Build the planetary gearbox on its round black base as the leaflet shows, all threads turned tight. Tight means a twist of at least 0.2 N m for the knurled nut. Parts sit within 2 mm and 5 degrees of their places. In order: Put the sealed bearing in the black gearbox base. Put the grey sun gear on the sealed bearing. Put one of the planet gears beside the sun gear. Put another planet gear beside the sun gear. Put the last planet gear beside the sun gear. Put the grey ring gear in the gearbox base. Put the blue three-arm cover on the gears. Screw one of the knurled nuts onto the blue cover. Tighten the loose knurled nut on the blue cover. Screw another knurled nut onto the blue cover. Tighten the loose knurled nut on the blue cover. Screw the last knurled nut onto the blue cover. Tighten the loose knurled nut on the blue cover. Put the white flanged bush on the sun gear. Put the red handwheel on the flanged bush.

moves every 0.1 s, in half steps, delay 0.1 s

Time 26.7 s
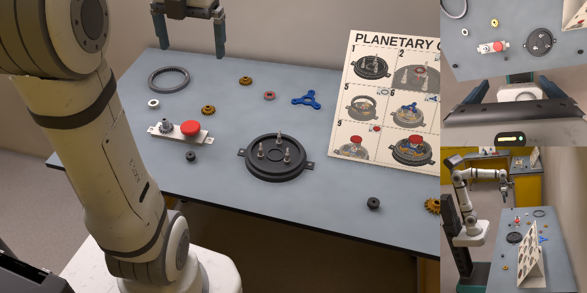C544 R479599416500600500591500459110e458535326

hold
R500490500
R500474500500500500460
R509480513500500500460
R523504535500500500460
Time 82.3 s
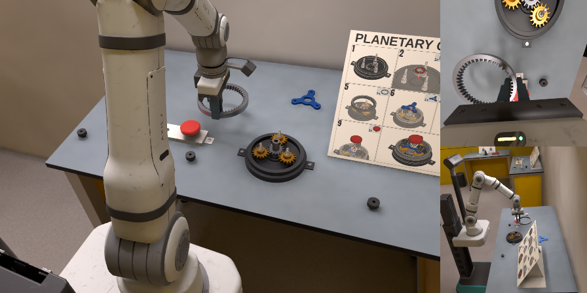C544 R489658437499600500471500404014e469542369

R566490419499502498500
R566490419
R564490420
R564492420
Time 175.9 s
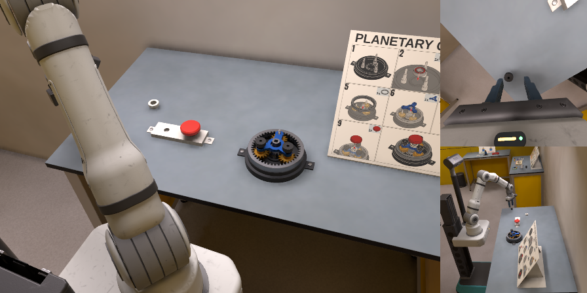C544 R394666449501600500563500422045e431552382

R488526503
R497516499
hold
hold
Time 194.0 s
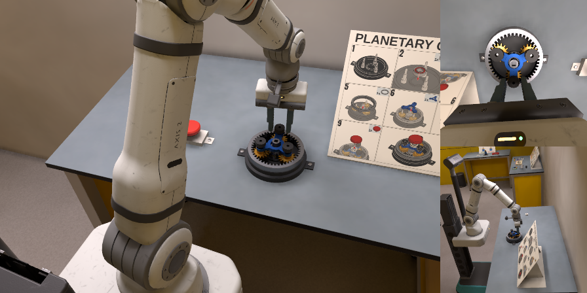C544 R525662425500600500401500514031e483543367

R499500498500392500500
R499500498500392500500
R500500500502392499500
R500500500500392500500
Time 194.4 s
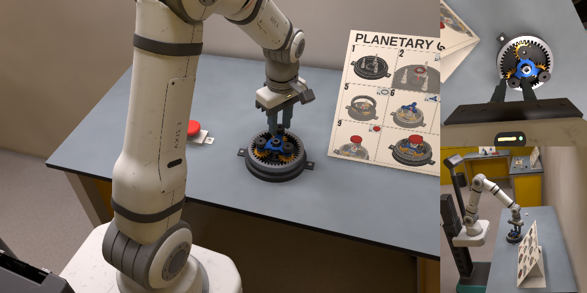C544 R525662425500600500422500437031e483543367

R500500500500392500500
R500500500500392500500
R500498500500392500500
R500498500500392500500
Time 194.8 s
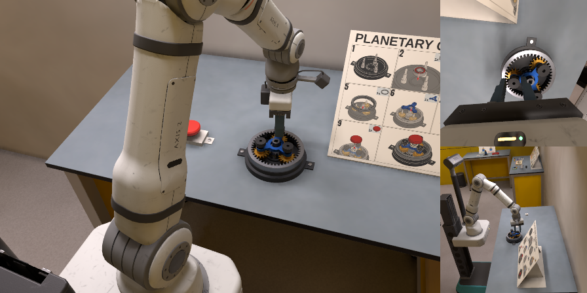C544 R525662425500600500493500400031e483543367

R500500500500392500500
R500500500500392500500
R500500500500392500500
R500500500500392500500
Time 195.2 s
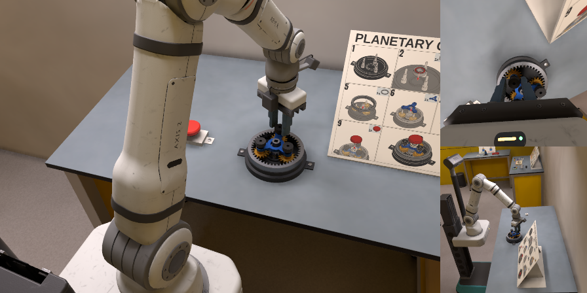C544 R525662425500600500568500427031e483543367

R500500500500394500500
R500500500499394498500
R502500499499392498500
R499500498500392500500
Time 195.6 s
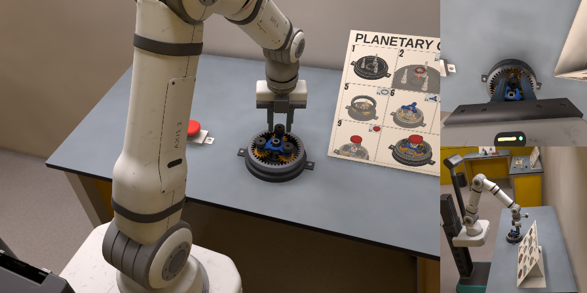C544 R525662425500600500600500499031e483544367

R500498500500392500500
R500498500500392500500
R500500500500392500500
R500500500500392500500
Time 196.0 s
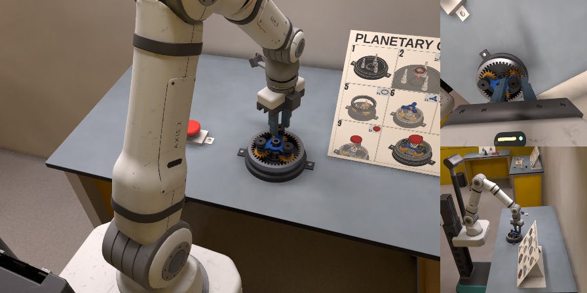C544 R525662425500600500569500573031e483543367

R500500500500392500500
R500500500500392500500
R500500500500392500500
R500500500500392500500
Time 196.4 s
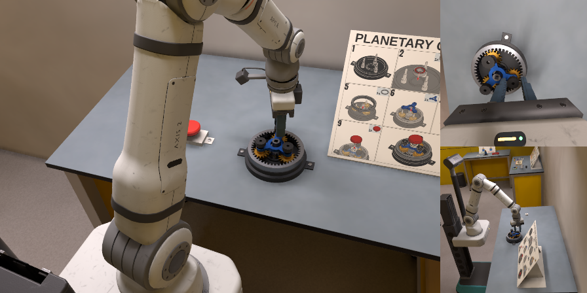C544 R525662425500600500493500600031e483544367

R500500500500400500481
R500498500500432500500
R499498498500476500500
R499500498502536499500
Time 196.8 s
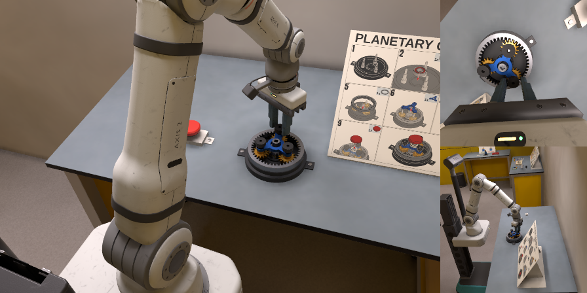C544 R525662425500600499438500578026e483544367

R498500501501584502500
R498500501501604502500
R498500501500610500500
R498500501500610500500
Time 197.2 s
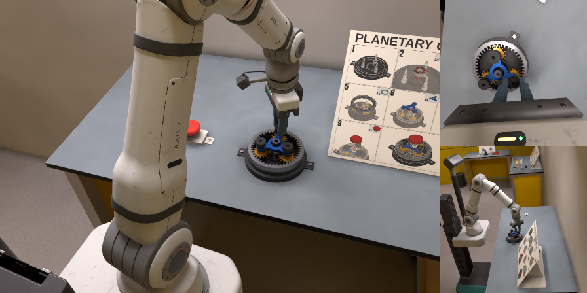C544 R525662424500600500493500600024e483543367

R498500501500610500500
R498500501500610500500
R498500501500610500500
R499500503500610500500
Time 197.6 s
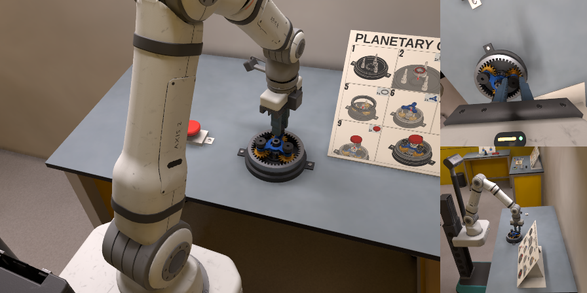C544 R525662424500600500569500573024e483543367

R499500503500610500500
R499500503500610500500
R499500503502610499500
R499500503502610499500
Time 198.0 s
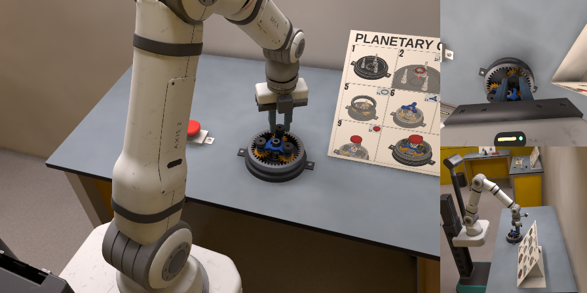C544 R525662424500600499600500499024e483543367

R499500503502610499500
R501500502500610500500
R501500502500610500500
R501500502502610499500
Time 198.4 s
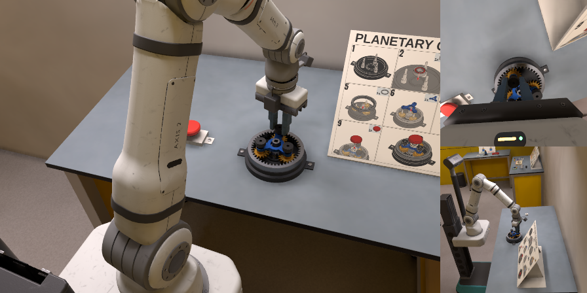C544 R525662424500600499568500426024e483543367

R501500502502610499500
R501500502500610500500
R501500502500608500500
R501500502502608499500
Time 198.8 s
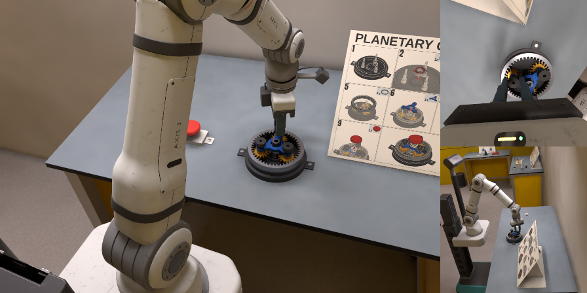C544 R525662424500600499491499400024e483543367

R501498502502608499500
R501498502502608499500
R501498502502608499500
R500498500502608499500
